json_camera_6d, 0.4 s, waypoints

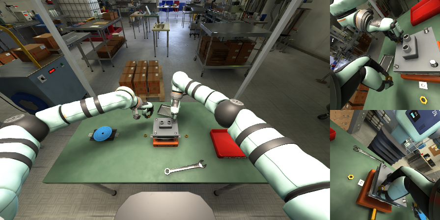R 56 46 614, 0 69 73, -31 69 -65, 5, tips 13 27 104, 13 52 105, 6 38 52. L -90 31 608, -1 69 72, -71 50 -49, 5, tips 13 -27 104, 13 -51 105, 6 -37 53. Base. Head 0 42. Camera 599, 0 -69 -73
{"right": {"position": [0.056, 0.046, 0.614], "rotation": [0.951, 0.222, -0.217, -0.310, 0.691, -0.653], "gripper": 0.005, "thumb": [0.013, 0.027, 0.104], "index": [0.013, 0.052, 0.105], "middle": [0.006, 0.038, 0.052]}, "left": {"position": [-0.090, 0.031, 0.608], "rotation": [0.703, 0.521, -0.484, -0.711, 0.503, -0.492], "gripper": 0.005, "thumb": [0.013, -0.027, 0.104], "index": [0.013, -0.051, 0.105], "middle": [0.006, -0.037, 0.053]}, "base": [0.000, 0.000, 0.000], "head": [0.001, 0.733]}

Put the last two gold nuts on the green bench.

{"right": {"position": [0.056, 0.046, 0.613], "rotation": [0.951, 0.218, -0.221, -0.310, 0.688, -0.656], "gripper": 0.000, "thumb": [0.014, 0.038, 0.100], "index": [0.015, 0.041, 0.101], "middle": [0.006, 0.038, 0.052]}, "left": {"position": [-0.116, 0.081, 0.670], "rotation": [0.114, 0.723, -0.682, -0.994, 0.085, -0.076], "gripper": 0.000, "thumb": [0.013, -0.038, 0.101], "index": [0.014, -0.039, 0.101], "middle": [0.006, -0.037, 0.053]}, "base": [0.000, 0.000, 0.001], "head": [0.000, 0.733]}
